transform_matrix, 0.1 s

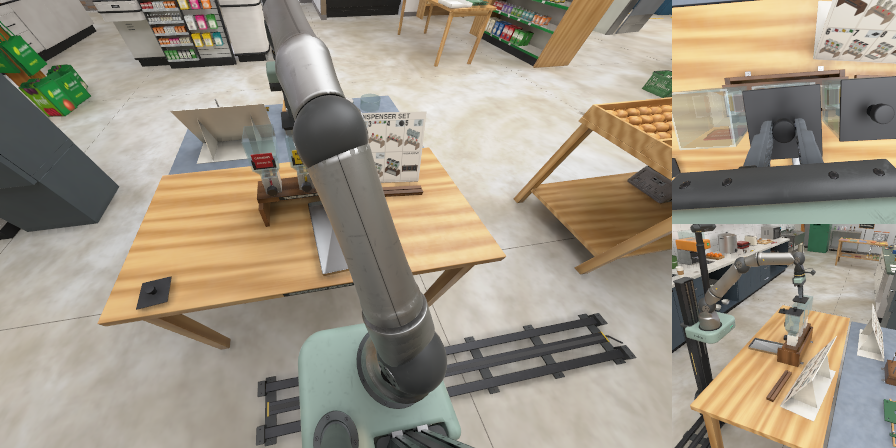R 665 148 422, 16 0 -99, 3 -100 0, 24. Base. Camera 7 138 740, 59 -10 -80, -16 -99 0
matrix: 0.986 0.027 0.162 0.665 0.028 -1.000 0.001 0.148 0.162 0.003 -0.987 0.422; gripper: 0.024
base: 0.000 0.000 0.000

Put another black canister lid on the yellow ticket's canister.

matrix: 0.985 0.004 0.172 0.669 0.004 -1.000 0.003 0.146 0.172 -0.003 -0.985 0.412; gripper: 0.000
